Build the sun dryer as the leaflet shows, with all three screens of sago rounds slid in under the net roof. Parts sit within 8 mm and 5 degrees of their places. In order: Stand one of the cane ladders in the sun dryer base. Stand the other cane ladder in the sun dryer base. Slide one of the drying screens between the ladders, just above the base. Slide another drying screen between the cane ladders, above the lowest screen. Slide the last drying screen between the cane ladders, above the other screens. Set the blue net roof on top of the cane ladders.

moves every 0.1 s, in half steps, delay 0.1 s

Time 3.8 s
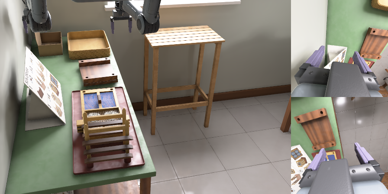C533 R465669696500600500597500523094e503626615 L342665682500600500597500523094e378620600

hold
B500500499
B501501495
B502502491
B503503486
B503504482
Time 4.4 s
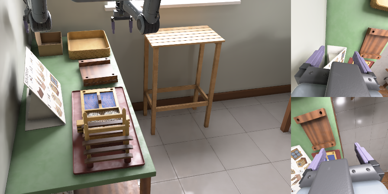C533 R467669696500600500598500522094e503626614 L343665684500600500598500522094e378620601

B504505477
B505505473
B507506469
B507507465
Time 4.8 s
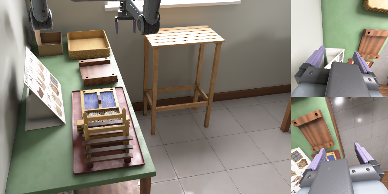C533 R474669696500600500599500514094e504626612 L350665695500600500599500514094e378620610

B508508460
B509509456
B510509452
B510510449
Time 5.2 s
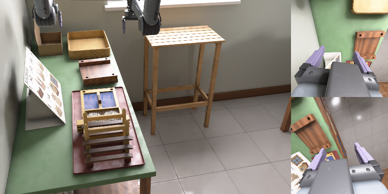C533 R486669696500600500600500501094e505626608 L363665710500600500600500501094e380620624

B511510445
B511511442
B512512439
B513513436
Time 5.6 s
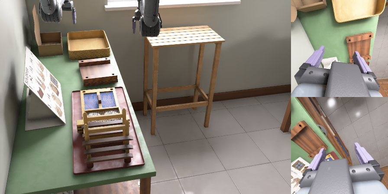C533 R502669693500600500599500483094e505626602 L383665728500600500599500483094e385620640

B514513432
B515511430
B517510428
B518511425
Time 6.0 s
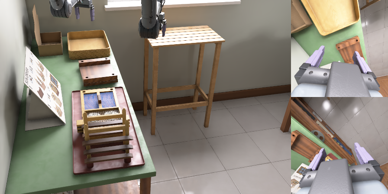C533 R520669685500600500593500463094e505626596 L412665745500600500593500463094e396620659

B517513423
B516514421
B516515420
B517515419
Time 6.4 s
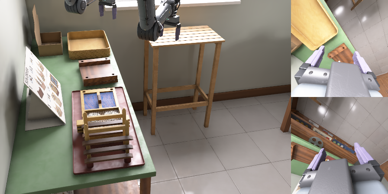C533 R540669672500600500581500442094e503626590 L449665756500600500581500442094e413620677

B517516417
B517516417
B517516416
B518516415
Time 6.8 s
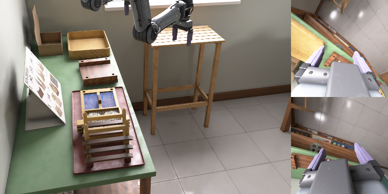C533 R555669654500600500563500423094e498626584 L489665759500600500564500423094e434620692

B518516415
B517516416
B517516416
B517515417
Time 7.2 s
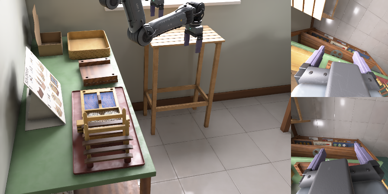C533 R565669635500600500544500410094e494626580 L524665752500600500544500410094e452620699

B517515417
B517516418
B516516420
B516515422
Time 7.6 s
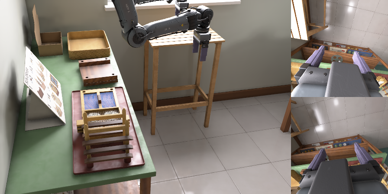C533 R570669609500600500516500401094e485626576 L565665732500600500516500401094e483620702

B516514423
B515514425
B515514427
B514514429
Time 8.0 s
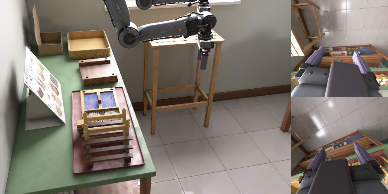C533 R568669587500600500492500400094e478626575 L593665708500600500492500400094e506620698

B514513432
B513512435
B512512438
B512512441
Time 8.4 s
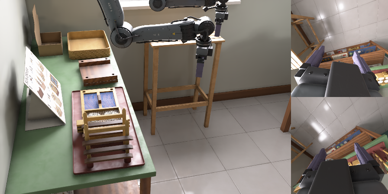C533 R563669570500600500474500403094e474626575 L610665685500600500474500403094e520620692

B511511445
B511510448
B510509452
B509509455
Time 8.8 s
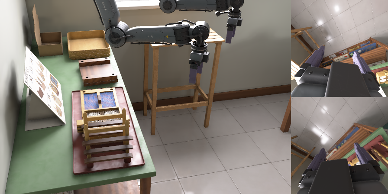C533 R555669554500600500456500410094e468626577 L623665657500600500456500410094e538620681

B508508460
B507507464
B506506468
B505505472
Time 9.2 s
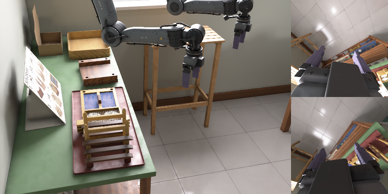C533 R549669546500600500446500416094e465626578 L628665641500600500446500416094e545620675

B505505476
B504504480
B503503485
B502502490
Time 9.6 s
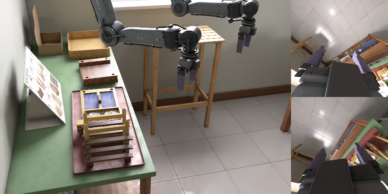C533 R544669540500600500440500420094e463626579 L630665629500600500440500420094e550620670

B501501494
hold
hold
hold
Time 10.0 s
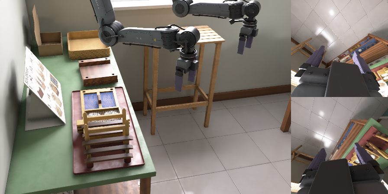C533 R543669539500600500438500421094e463626579 L631665626500600500438500421094e551620668

hold
R495500496500504500460
R487502492500510500460
R475504485500520500460
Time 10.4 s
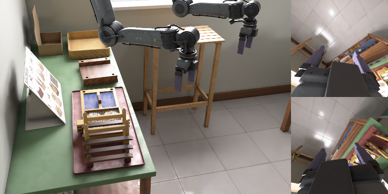C533 R542669538500600500435500424094e462626579 L631665626500600500438500421094e551620668

R465504480500528500500
R460504476500532500470
R456506474500536500500
R455506473500538500500
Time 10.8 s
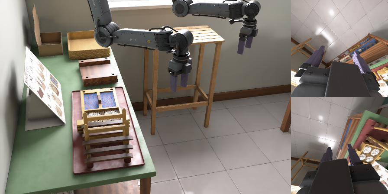C533 R533670533500600500419500442050e456628579 L631665626500600500438500421094e551620668

R453506474500536500500
R456506474500536500500
R455506473498536501500
R455506473498536501500
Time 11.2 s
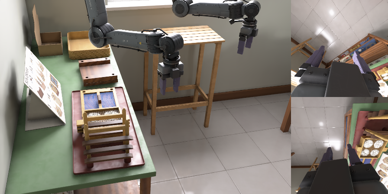C533 R523671527500600500406500467050e450629579 L631665626500600500438500421094e551620668

R455506473500538500500
R456504474500538500500
R455506473500536500500
R453506474500536500500
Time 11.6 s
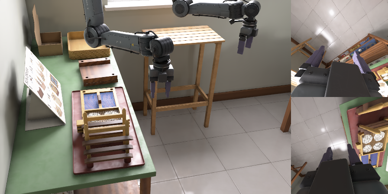C533 R513673521500600500400500495050e445629580 L631665626500600500438500421094e551620668

R456504474500536500500
R455506473500536500500
R455506473501538502500
R456506474499536503500
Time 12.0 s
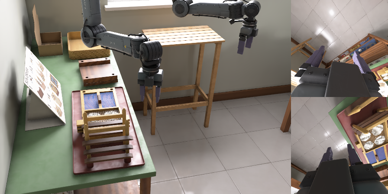C533 R503674515500600500403500524050e442629580 L630665626500600500438500421094e551620668

R455506473498536501500
R453506474500536500500
R454506475500536500500
R456506474500538500500
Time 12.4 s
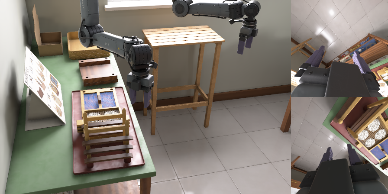C533 R492675509500600500414500550050e439629580 L631665626500600500438500421094e551620668

R455506473500538500500
R455504473498536501500
R455504473498536501500
R455506473500536500500
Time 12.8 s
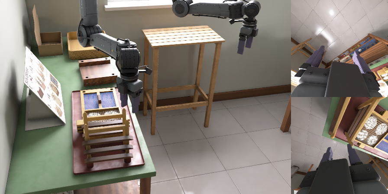C533 R482676503500600500432500573050e438629579 L630665626500600500438500421094e551620668

R455506473500536500500
R456506474500536500500
R455504473500536500500
R455506473500538500500
